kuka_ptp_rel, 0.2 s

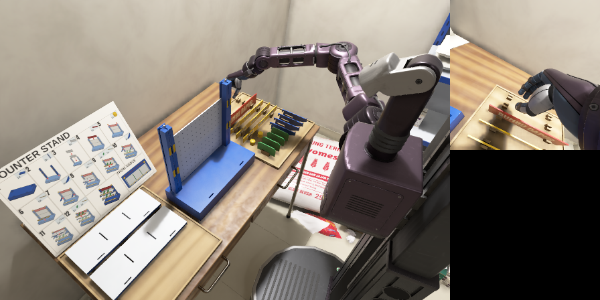R joints 113 70 -122 88 90 -41 38, 558 -371 170, 6 27 -96, 97 -24 -1, 15, tips 13 25 105, 20 53 105, 5 52 105, -8 33 55, -17 33 50. Torso joints 572. Base. Camera 172 545 873, 29 -64 -72, -91 -41 0

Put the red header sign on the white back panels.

PTP_REL {A1 -4.69, A2 2.26, A3 0.54, A4 -3.88, A5 4.24, A6 3.66, A7 -8.22}
GRIP(15.1)
